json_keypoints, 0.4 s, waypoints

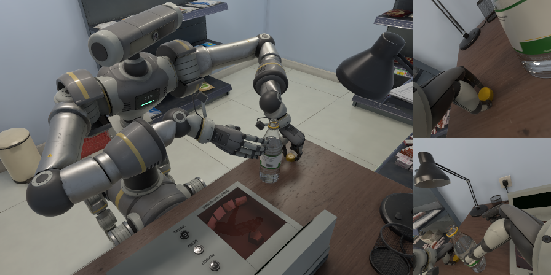R 598 101 206, 2 88 -47, 100 -2 0, 81, tips 13 -10 103, 18 87 105, 3 89 105, -10 90 102, -24 88 86. L 595 314 12, 1 0 -100, -98 -19 -1, 15, tips 12 -20 104, 12 -57 105, 6 -37 53, -9 -36 47, -18 -35 43. Camera 1021 -383 661, -64 51 -58, 65 76 -6
{"right": {"points": [596.2, -4.6, 262.3, 548.1, 102.3, 205.9, 648.7, 100.3, 205.9], "thumb": [12.7, -10.4, 103.3], "index": [17.9, 86.8, 105.0], "middle": [3.1, 89.5, 105.3], "ring": [-10.3, 89.7, 101.9], "little": [-23.7, 88.1, 85.6]}, "left": {"points": [594.2, 314.6, 131.9, 578.1, 311.1, 11.8, 612.3, 317.7, 12.0], "thumb": [12.2, -19.9, 104.0], "index": [12.3, -57.3, 105.0], "middle": [5.7, -37.4, 52.8], "ring": [-8.7, -35.9, 46.6], "little": [-18.3, -35.4, 42.5]}}

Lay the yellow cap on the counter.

{"right": {"points": [596.7, -3.8, 261.3, 548.8, 103.5, 205.4, 649.3, 101.0, 204.9], "thumb": [12.9, -9.6, 103.6], "index": [18.0, 89.0, 104.1], "middle": [3.2, 89.0, 105.3], "ring": [-10.2, 89.7, 101.9], "little": [-24.1, 87.9, 86.0]}, "left": {"points": [594.9, 314.7, 130.1, 576.6, 310.7, 10.1, 613.9, 318.1, 10.2], "thumb": [12.0, -17.0, 104.1], "index": [12.3, -59.6, 105.0], "middle": [5.7, -37.0, 53.4], "ring": [-8.8, -36.1, 46.3], "little": [-17.9, -35.4, 42.5]}}
